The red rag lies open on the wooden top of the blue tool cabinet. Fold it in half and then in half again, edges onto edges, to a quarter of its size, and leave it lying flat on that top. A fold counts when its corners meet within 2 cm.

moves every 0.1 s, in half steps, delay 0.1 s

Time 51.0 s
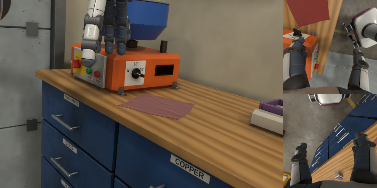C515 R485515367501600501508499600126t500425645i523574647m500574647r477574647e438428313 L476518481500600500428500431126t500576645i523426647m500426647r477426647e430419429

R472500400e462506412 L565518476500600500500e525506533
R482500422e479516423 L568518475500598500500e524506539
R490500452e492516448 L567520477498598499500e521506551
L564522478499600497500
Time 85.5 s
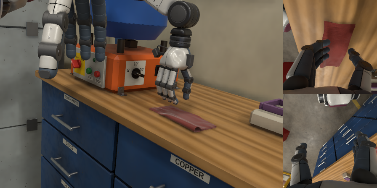C515 R479515346500600500508500600126t500425645i523574647m500574647r477574647e429430291 L530555458500600500577500564051t500561645i523492646m500492646r477492647e465465491

hold
hold
L500500500t500505500
hold
hold
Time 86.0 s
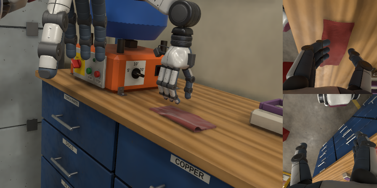C515 R479515347500600500508500600126t500425645i523574647m500574647r477574647e429430291 L530555458500600500577500564053t500563645i523492646m500492646r477492647e465465491

hold
hold
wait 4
L503512488500504500500
L506524476500506500500
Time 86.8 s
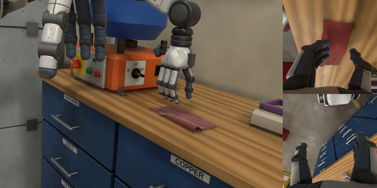C515 R479515347500600500508500600126t500425645i523574647m500574647r477574647e429430291 L530555458500600500577500564057t500566645i523492646m500492646r477492647e465465491

L507536468500508500500
L507542468500510500500
L505540478
L503532488500500500500
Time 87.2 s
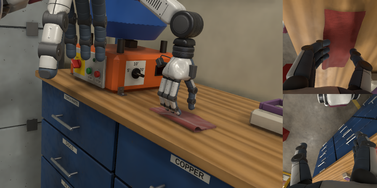C515 R479515347500600500508500600126t500425645i523574647m500574647r477574647e429430291 L531563451500600500581500559057t500566645i523492646m500492646r477492647e469468487

L502520495500488500500
L504508495499476497500
L505506493498458499500
L507506490500442500500
